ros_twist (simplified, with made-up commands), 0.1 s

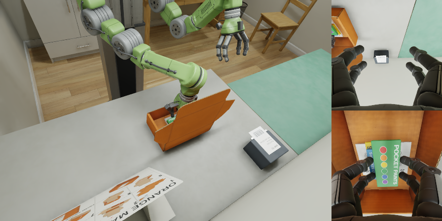R 574 3 903, 1 0 -100, -100 1 -1, 51, tips 18 -33 146, 18 34 146, -18 34 146, -18 -32 146. L 487 295 1107, 50 3 -87, 1 100 5, 88, tips 18 52 146, 18 -52 146, -18 -51 147, -18 51 147. Base. Camera 910 -346 1554, -49 38 -78, 49 86 11

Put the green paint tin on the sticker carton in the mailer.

right_twist: {linear: {x: 0.000, y: 0.000, z: 0.000}, angular: {x: 0.00, y: 0.00, z: 0.00}}
right_gripper: {position: 0.062}
right_thumb: {thumb_x: 0.000, thumb_y: 0.000, thumb_z: 0.000}
right_index: {index_x: 0.000, index_y: 0.000, index_z: 0.000}
right_middle: {middle_x: 0.000, middle_y: 0.000, middle_z: 0.000}
right_ring: {ring_x: 0.000, ring_y: -0.021, ring_z: -0.001}
left_twist: {linear: {x: 0.000, y: 0.000, z: 0.000}, angular: {x: 0.00, y: 0.00, z: 0.00}}
left_gripper: {position: 0.088}
left_thumb: {thumb_x: 0.000, thumb_y: 0.000, thumb_z: 0.000}
left_index: {index_x: 0.000, index_y: 0.000, index_z: 0.000}
left_middle: {middle_x: 0.000, middle_y: 0.000, middle_z: 0.000}
left_ring: {ring_x: 0.000, ring_y: 0.000, ring_z: 0.000}
cmd_vel: {linear: {x: 0.000, y: 0.000}, angular: {z: 0.00}}
